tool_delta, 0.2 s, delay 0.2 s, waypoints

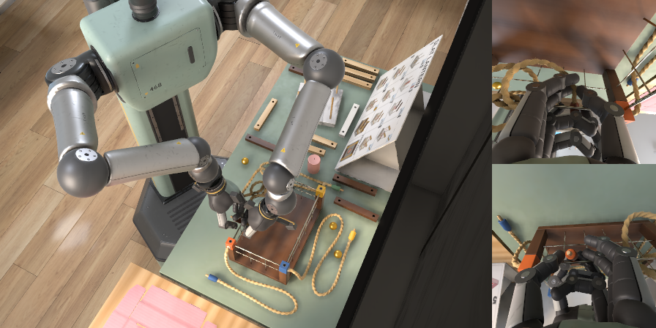R -104 1335 648, 30 94 -14, 43 0 90, 27, tips 0 -23 145, 23 24 147, 0 21 147, -23 -21 97. L -71 1355 635, -38 91 15, -38 0 -92, 3, tips 0 12 146, 23 -1 142, 0 -9 146, -23 22 98. Base. Camera 1442, -5 85 52, 100 6 0

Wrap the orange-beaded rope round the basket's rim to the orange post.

R500500500500500500473t500507500i500500500m500487498r500500500 L500501501500500500497t500497499i500500500m500505498r500500501 B501500500
